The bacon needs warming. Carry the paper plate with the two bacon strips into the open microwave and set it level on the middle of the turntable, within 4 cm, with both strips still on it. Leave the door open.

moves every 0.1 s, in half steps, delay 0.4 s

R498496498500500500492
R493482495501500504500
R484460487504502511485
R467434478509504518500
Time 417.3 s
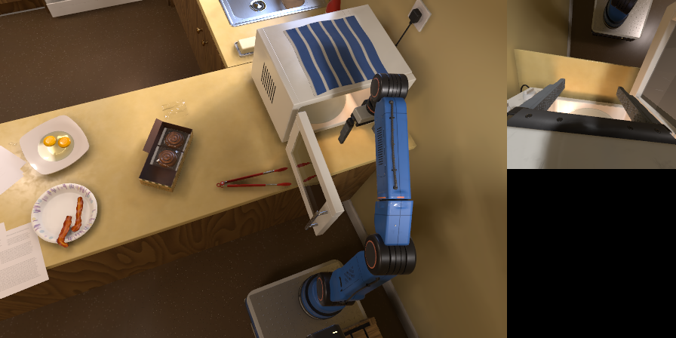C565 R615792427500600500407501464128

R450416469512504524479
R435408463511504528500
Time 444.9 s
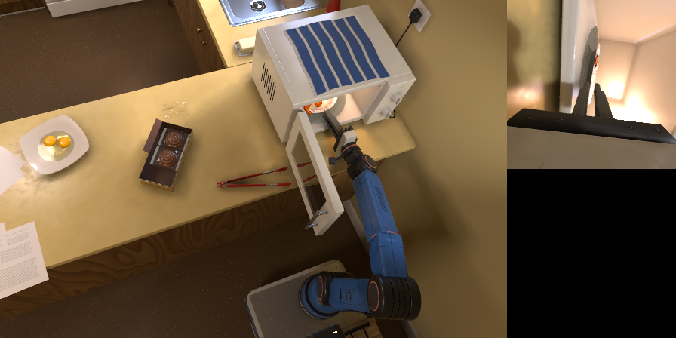C565 R597817464461512591495401511020

R536460421498500500512
R530466430
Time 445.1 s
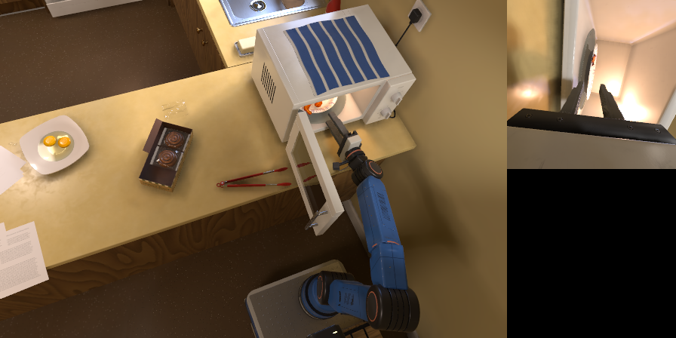C565 R600814457461512591496401511040

R524472443500500500503
R515482462
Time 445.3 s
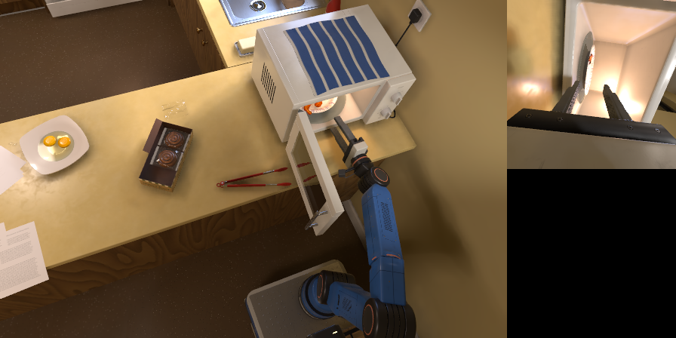C565 R603810448461511591496401511058

R510486477
hold
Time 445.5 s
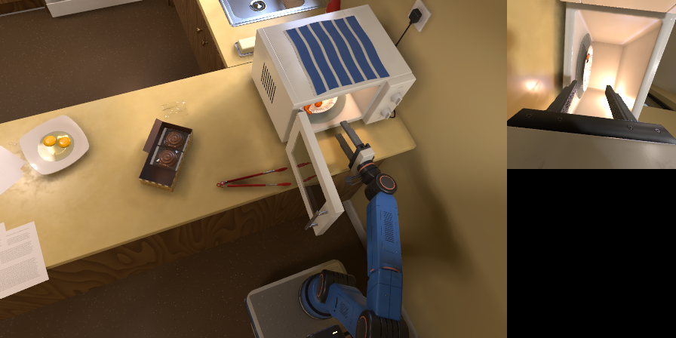C565 R607807440461512591496401511070

R501494494
hold
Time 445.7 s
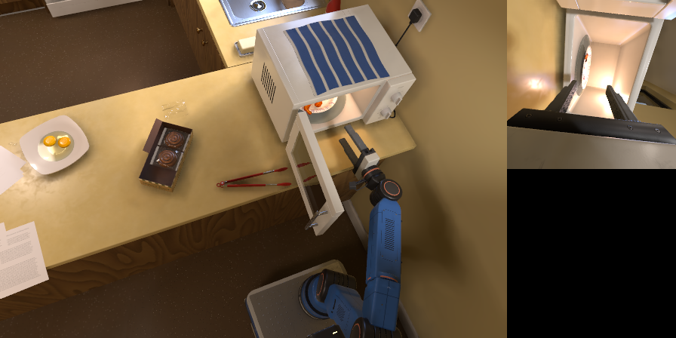C565 R608805436461512591496401511073

hold
hold
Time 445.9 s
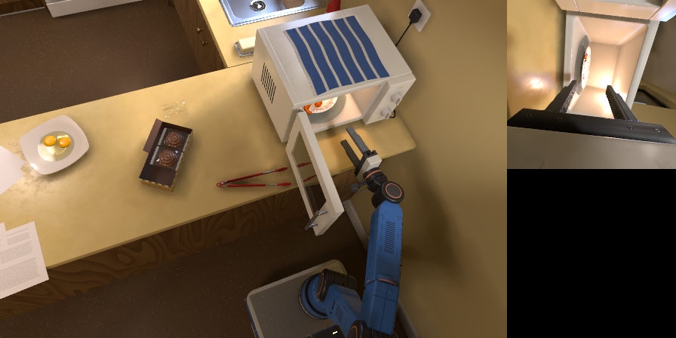C565 R609804435461512591496401511073

hold
hold
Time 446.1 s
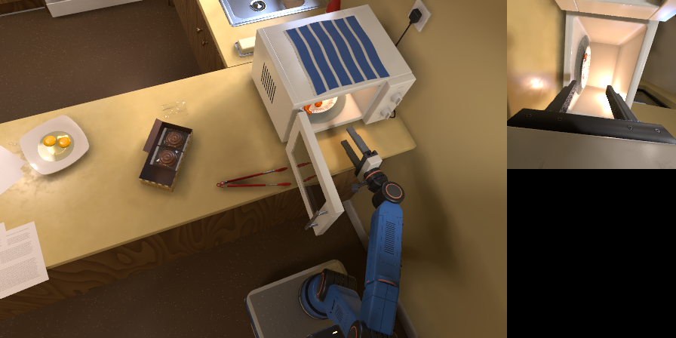C565 R609804435461512591496401511073

hold
hold
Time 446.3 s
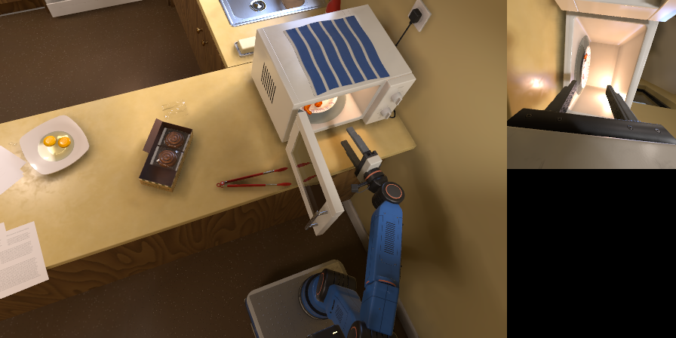C565 R609804435461512591496401511073

hold
hold
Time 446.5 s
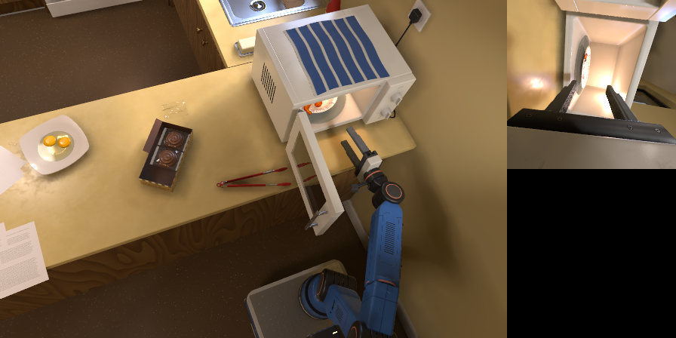C565 R609804435461512591496401511073

hold
hold
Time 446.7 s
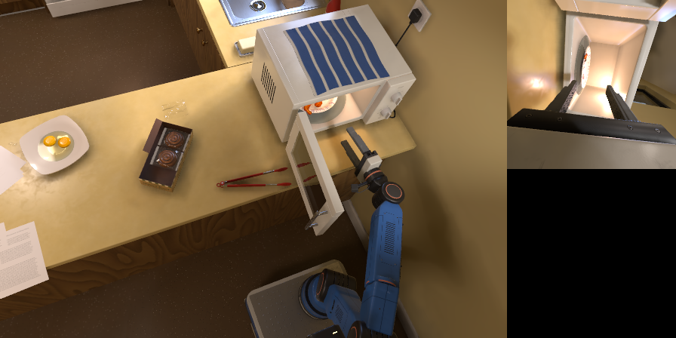C565 R609804435461512591496401511073

hold
hold
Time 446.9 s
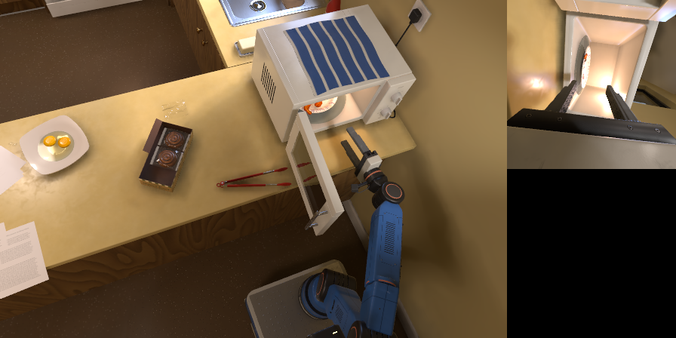C565 R609804435461512591496401511073

hold
hold
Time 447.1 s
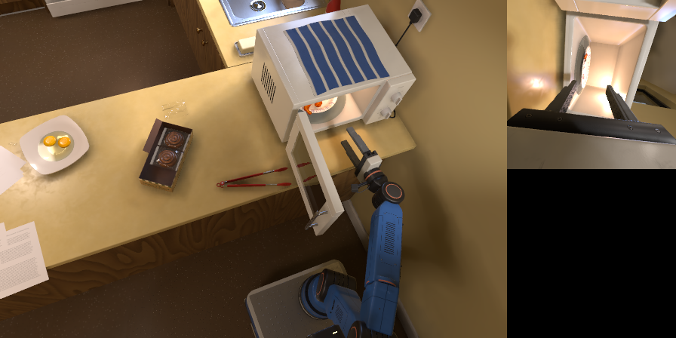C565 R609804435461512591496401511073

hold
hold
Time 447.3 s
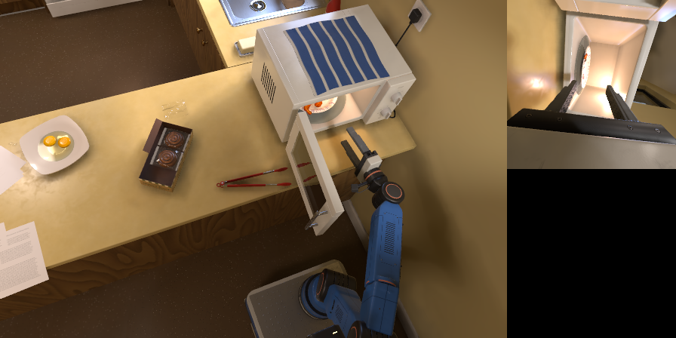C565 R609804435461512591496401511073

done
